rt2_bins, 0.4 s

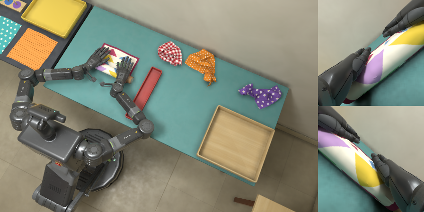R 626 -74 -6, 43 9 -90, 88 18 44, 29, tips 55 104 74, 27 143 97, 4 154 102, -17 145 98, -40 123 85. L 628 91 -6, 42 -10 -90, -88 19 -43, 29, tips 55 -104 74, 27 -143 97, 4 -153 102, -17 -145 97, -39 -123 85. Base. Camera 75 -577 1626, 26 11 -96, 42 -91 1

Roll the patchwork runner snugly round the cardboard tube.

0 139 127 128 128 128 128 176 128 128 128 128 128 128 128 128 128 128 128 128 128 128 128 138 128 128 128 128 128 177 128 128 128 128 128 128 128 128 128 128 128 128 128 128 128 128 128 128
